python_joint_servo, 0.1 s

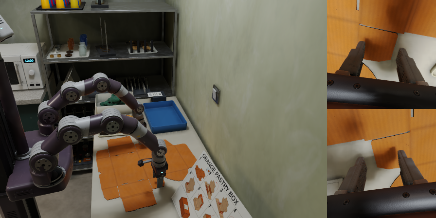R joints 2 47 25 66 8 42 -8, 547 -182 844, 0 10 -100, -1 100 10, 58. L joints 2 51 15 74 8 40 -8, 543 187 844, -1 -10 -100, -2 100 -10, 58. Torso joints 698. Base. Camera 246 -1126 1803, 29 83 -48, 95 -32 2
right.servo_j([0.030, 0.825, 0.429, 1.154, 0.143, 0.742, -0.142])
right.gripper.move(0.058)
left.servo_j([0.041, 0.888, 0.267, 1.294, 0.148, 0.705, -0.139])
left.gripper.move(0.058)
torso.move(0.698)
base.move(0.000, 0.000, 0.000)

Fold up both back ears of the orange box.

right.servo_j([0.028, 0.863, 0.449, 1.143, 0.169, 0.700, -0.173])
left.servo_j([0.055, 0.931, 0.284, 1.276, 0.154, 0.667, -0.166])
